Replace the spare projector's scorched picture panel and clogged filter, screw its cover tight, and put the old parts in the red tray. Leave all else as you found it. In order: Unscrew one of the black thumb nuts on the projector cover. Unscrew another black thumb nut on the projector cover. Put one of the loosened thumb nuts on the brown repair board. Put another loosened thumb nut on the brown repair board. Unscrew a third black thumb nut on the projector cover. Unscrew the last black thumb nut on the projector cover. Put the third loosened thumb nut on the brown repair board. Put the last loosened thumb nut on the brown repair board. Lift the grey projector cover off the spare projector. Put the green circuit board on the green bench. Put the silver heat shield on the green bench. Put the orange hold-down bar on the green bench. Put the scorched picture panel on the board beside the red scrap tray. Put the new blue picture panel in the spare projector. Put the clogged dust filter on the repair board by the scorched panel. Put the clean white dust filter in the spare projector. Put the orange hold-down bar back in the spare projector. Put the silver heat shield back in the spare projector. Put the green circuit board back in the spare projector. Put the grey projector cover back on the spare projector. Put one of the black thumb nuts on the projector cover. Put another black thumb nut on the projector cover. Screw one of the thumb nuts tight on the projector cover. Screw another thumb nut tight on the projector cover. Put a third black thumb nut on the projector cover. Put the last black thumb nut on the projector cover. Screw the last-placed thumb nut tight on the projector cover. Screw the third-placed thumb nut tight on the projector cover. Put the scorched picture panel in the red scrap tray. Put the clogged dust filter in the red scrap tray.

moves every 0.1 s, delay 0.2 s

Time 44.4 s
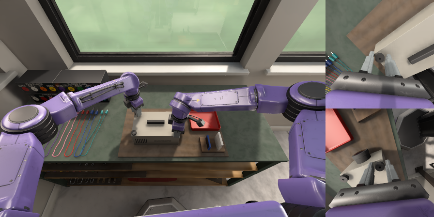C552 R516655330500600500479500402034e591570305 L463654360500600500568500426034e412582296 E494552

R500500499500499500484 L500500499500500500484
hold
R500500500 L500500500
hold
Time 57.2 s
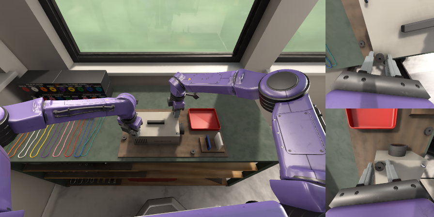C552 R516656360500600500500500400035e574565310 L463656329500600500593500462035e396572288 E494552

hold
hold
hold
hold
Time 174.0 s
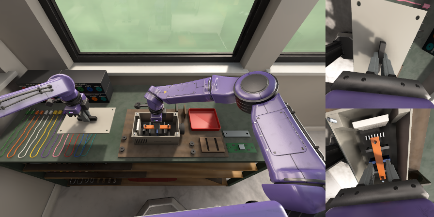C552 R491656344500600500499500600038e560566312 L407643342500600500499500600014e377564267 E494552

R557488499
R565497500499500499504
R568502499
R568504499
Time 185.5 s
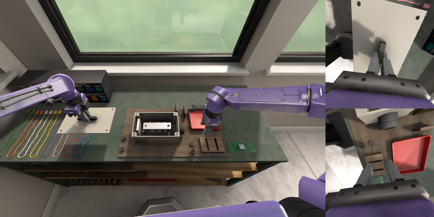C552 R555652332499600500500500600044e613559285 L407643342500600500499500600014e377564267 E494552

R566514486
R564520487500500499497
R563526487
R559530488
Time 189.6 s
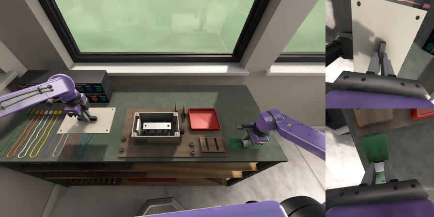C552 R605666324500600501500499600027e630589246 L407643342500600500499500600014e377564267 E494552

R452465509
R444480510
R439491511
R437497511
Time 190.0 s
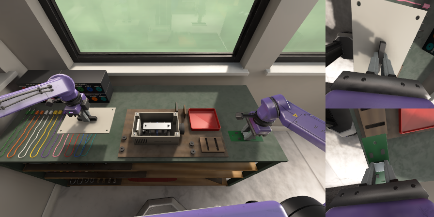C552 R593651326501600500500500600027e630578255 L407643342500600500499500600014e377564267 E494552

R435500511
R434501511
R433501511
R433501511
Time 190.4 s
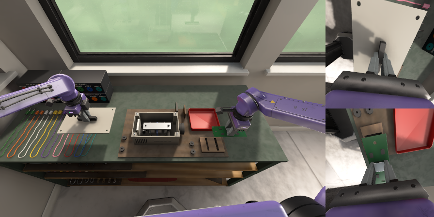C552 R572649330502600500500500600027e621561274 L407643342500600500499500600014e377564267 E494552

R433501512
R433501512
R433501512
R434501511
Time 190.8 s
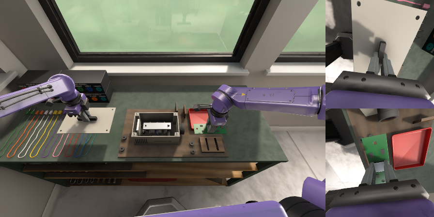C552 R550650334501600500500500600027e607556291 L407643342500600500499500600014e377564267 E494552

R434501511
R434501511
R434501512
R434501512
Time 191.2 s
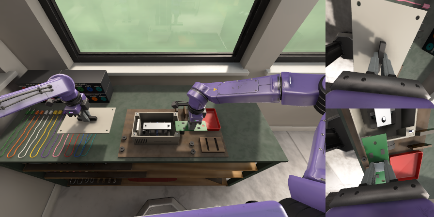C552 R527650338501600500500500600027e589556303 L407643342500600500499500600014e377564267 E494552

R434501512
R437502510
R442506509
R454510507
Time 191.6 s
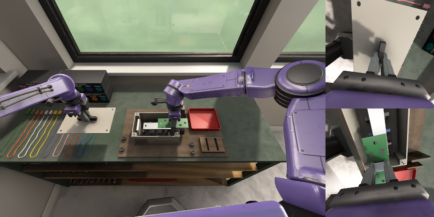C552 R505650342501600500500500600027e571559310 L407643342500600500499500600014e377564267 E494552

R472513504
R487512502
R496508501
hold
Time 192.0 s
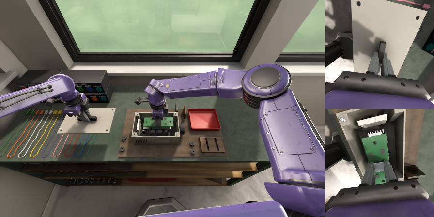C552 R491653344501600500500500600027e560564311 L407643342500600500499500600014e377564267 E494552

hold
hold
hold
hold
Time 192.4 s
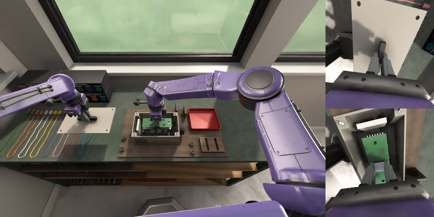C552 R491655345500600500500500600027e559564312 L407643342500600500499500600014e377564267 E494552

hold
R500505499
R500510499
R500514499
R500514500
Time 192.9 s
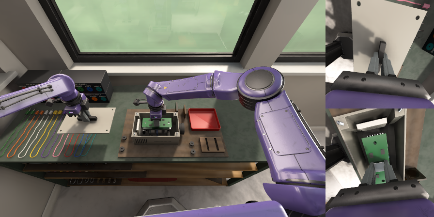C552 R491656344500600500500500600027e559565312 L407643342500600500499500600014e377564267 E494552

R501513500
R501512500
hold
hold
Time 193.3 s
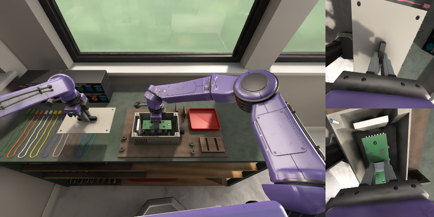C552 R491661344500600500500500600027e558568312 L407643342500600500499500600014e377564267 E494552

hold
hold
R500500500500500500515
hold
hold
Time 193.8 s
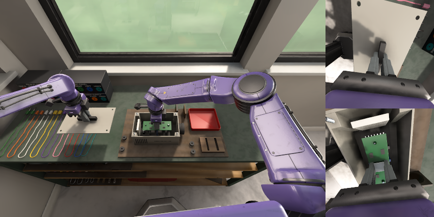C552 R491662344500600500500500600027e558569312 L407643342500600500499500600014e377564267 E494552

hold
R500497499
R500490499
R504479498
R510465494
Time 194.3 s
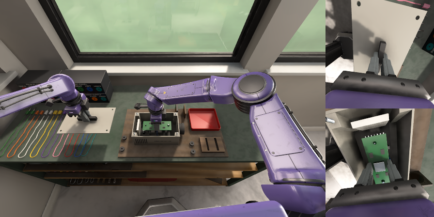C552 R491662344500600500500500600042e558568312 L407643342500600500499500600014e377564267 E494552

R515464491500496500500 L504499500
R518473489500490500500 L511499500
R519487488499483500500 L524499500
R520495488499479500500 L538500501
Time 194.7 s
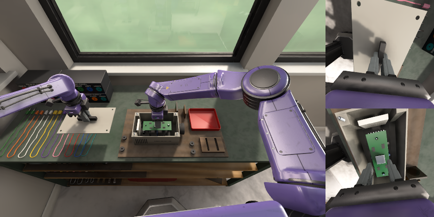C552 R494651343500600501497499600042e565561311 L407643342500600500499500600014e378564268 E494552

R523499486499477500500 L552500502
R527500484500477500500 L562500502e523495526
R530501482500476500497 L567500502
R531501481500476500500 L569500501
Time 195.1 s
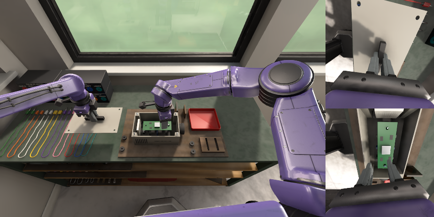C552 R501649338500600500473500596042e573558309 L421643342500600500499500600014e383561274 E494552

R531501481500476500500 L569500501
R532502481500477499500 L569500501e539496529
R531501481500477499500 L569500502e541499528
R531501480499476499500 L569500502e544499526
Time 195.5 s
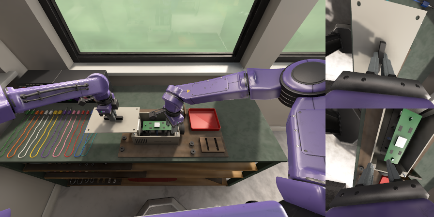C552 R511650332499600500447499585039e583556305 L444644343499600500499500600014e395559285 E494552

R531501481499476500500 L569500502e547500524
R532501481499476500500 L569500501e550502522
R530501482500477500500 L566503501e550505519
R526501484500477500500 L562506501e548508516
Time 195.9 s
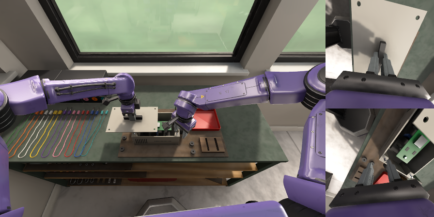C552 R522650325500600500425500566039e593554300 L468644344500600500499500600014e411559293 E494552

R521502486500477499500 L548510501
R517503489500476499500 L528514501
R516510489500476499500 L511513501
R519522488500476500500 L502509501
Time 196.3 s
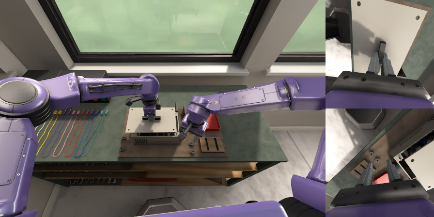C552 R531651320500600500410500543039e599553295 L487647344500600500499500600014e425562298 E494552

R518533489500477500500
R513540492500478500500 L500501500
R506536496500482500500
R501527498500487500500
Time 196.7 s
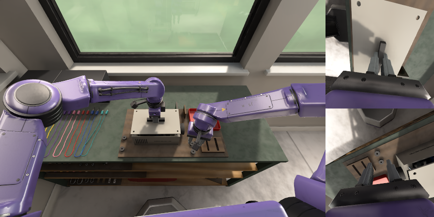C552 R537659316500600500401500515039e602556295 L490650345500600500499500600014e427564298 E494552

R499516499500492500500
R499507500
hold
hold
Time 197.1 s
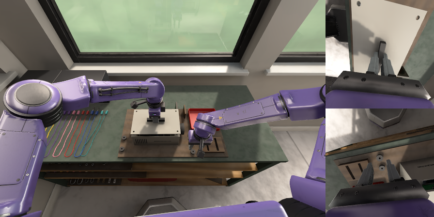C552 R538668316500600500400500500039e600559297 L489650345500600500499500600014e427564298 E494552

hold
R500500500
hold
L500503499
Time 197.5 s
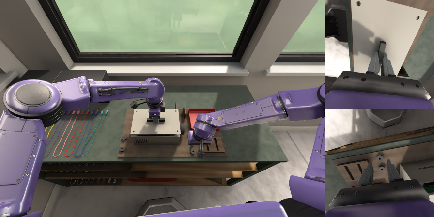C552 R538668316500600500400500500039e600559297 L489650345500600500499500600014e426564298 E494552

L500507499
L500511499
L500513500
L500512501
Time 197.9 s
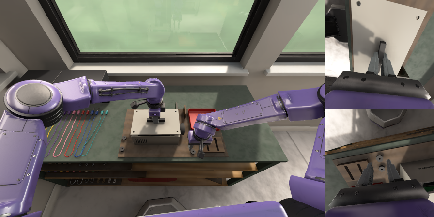C552 R538668316500600500400500500039e600559298 L489651345500600500499500600014e427565299 E494552

L500511500
L499507500
hold
hold
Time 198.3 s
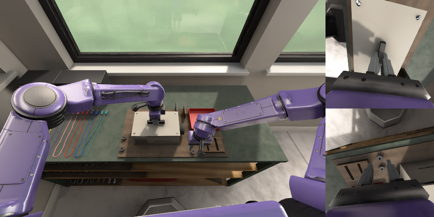C552 R538668316500600500400500500039e600559297 L489656345500600500499500600014e428567299 E494552

L500501500500500500517
hold
hold
hold
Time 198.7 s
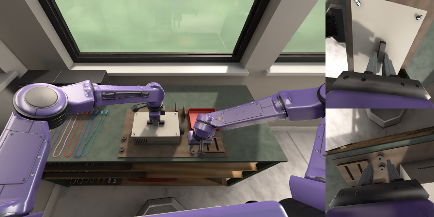C552 R538668316500600500400500500039e600559298 L489656345500600500499500600031e428567299 E494552

L500499499
L500497499500498500500
L500493500500495500500
L499486500500490500500e497492498
L498480500500485500500e496487497
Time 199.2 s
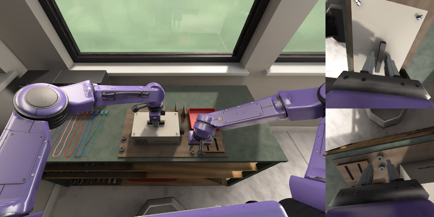C552 R538668316500600500400500500039e600559297 L489656345500600500498500600031e428566299 E494552

L492479499500481500500e492485496
L486483497500478500500
L478490495500477500500
L473496494500477500503
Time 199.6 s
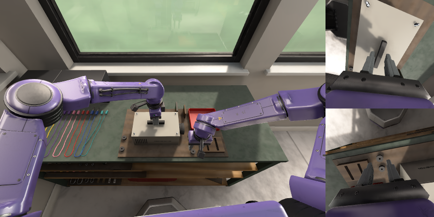C552 R538668316500600500400500500039e600559297 L488650344500600500480500598031e425561298 E494552

L468499494500477500500
L466500494500477500500
L464500493500477500500e475490490
L464501492499477500500e474492489
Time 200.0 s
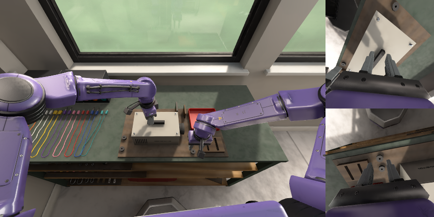C552 R538668316500600500400500500039e600559297 L479648343500600500454500589034e418556295 E494552

L464501493499477500500
L464501493499477500503
L465500493500477500500
L465501492500477500500
